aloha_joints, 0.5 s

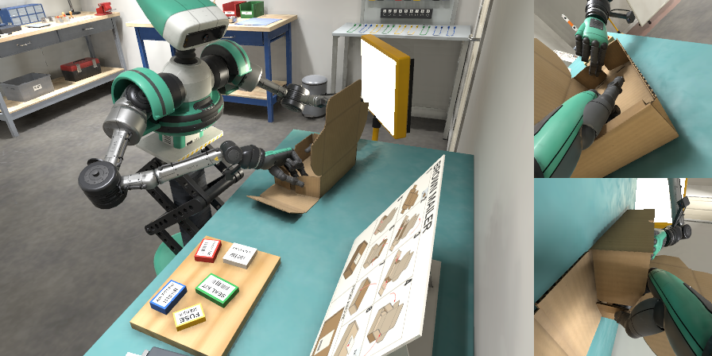R joints 52 61 -50 123 58 -33 -52, 549 -105 45, 82 7 -57, -4 100 7, 0, tips 14 40 123, 23 50 125, 7 52 124, -10 43 56, -22 41 51. L joints 60 35 -39 86 95 -84 -59, 531 98 4, -1 -17 -98, 5 98 -18, 0, tips 57 -104 74, 19 -31 94, 6 -34 96, -10 -32 92, -23 -33 85. Torso joints 187. Base. Camera 972 -897 616, -48 70 -53, 84 54 -5
[1.050, 0.606, -0.683, 1.495, 1.655, -1.466, -1.021, 0.00, 0.057, -0.104, 0.074, 0.019, -0.031, 0.094, 0.006, -0.034, 0.096, -0.010, -0.032, 0.092, -0.023, -0.033, 0.085, 0.903, 1.064, -0.869, 2.151, 1.009, -0.570, -0.903, 0.00, 0.014, 0.040, 0.123, 0.023, 0.050, 0.125, 0.007, 0.052, 0.124, -0.010, 0.043, 0.056, -0.022, 0.041, 0.051, 0.187, 0.000, 0.000, 0.000]

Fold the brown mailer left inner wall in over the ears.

[1.058, 0.612, -0.683, 1.505, 1.646, -1.482, -1.012, 0.00, 0.057, -0.103, 0.075, 0.019, -0.030, 0.092, 0.006, -0.034, 0.096, -0.009, -0.032, 0.092, -0.024, -0.033, 0.086, 0.908, 1.059, -0.872, 2.140, 1.013, -0.582, -0.902, 0.00, 0.023, 0.080, 0.097, 0.017, 0.028, 0.114, 0.004, 0.033, 0.113, -0.010, 0.042, 0.057, -0.021, 0.041, 0.052, 0.187, 0.000, 0.000, 0.000]
